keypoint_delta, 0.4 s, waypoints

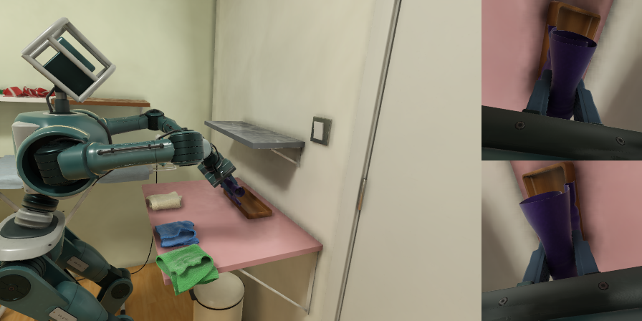R -2 392 1026, 58 77 25, -70 63 -32, 27. L -48 392 1140, 58 77 25, 71 -63 31, 26. Base. Camera 490, 2 26 97, 100 -7 0

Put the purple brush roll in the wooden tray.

R582517537504494501514491505 L583518537505492501515489505 B500500500
